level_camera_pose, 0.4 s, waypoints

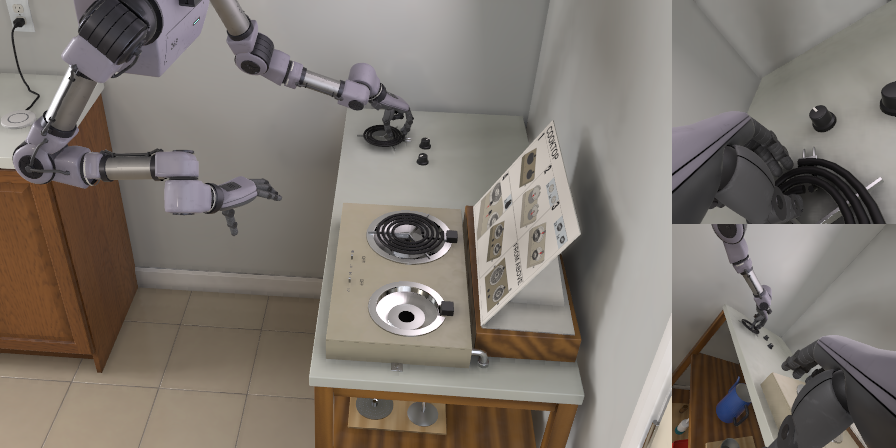R -185 1057 1415, 34 90 26, 60 -42 68, 96, tips 15 -12 123, 26 105 124, 5 106 125, -16 106 122, -40 102 103. L 196 1200 2014, 5 100 2, -93 6 -36, 28, tips 15 -27 125, 22 -69 126, 5 -71 126, -11 -40 66, -27 -38 60. Base. Camera 1219, 1 61 79, 100 -1 0
R454764604534590526560458568096t500500500i500500500m500500500r500500500l500500500 L549800754505600502407506464028t500500500i500500500m500500500r500500500l500500500 B500500500

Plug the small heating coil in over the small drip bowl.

R454764604533591526560459568096 L549800753505600502407505464009t504466486i499517494m500519493r500500495l500500497
